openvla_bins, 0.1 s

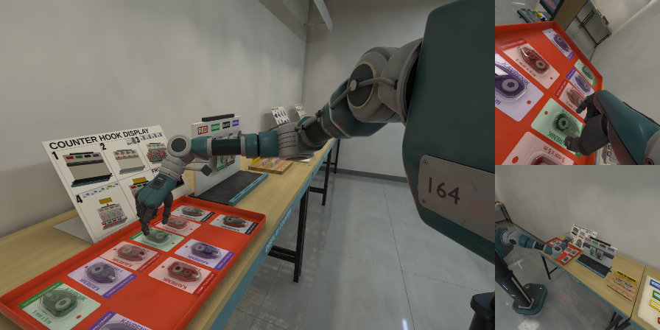R -251 165 669, -18 92 34, -42 24 -88, 32, tips 15 14 125, 15 80 125, 6 44 74, -10 40 66, -21 39 59. Base. Camera 400, 2 -96 -28

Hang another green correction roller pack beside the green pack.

128 133 129 128 128 128 86 128 128 128 128 128 128 128 128 128 128 128 128 128 128 128 128 128 128
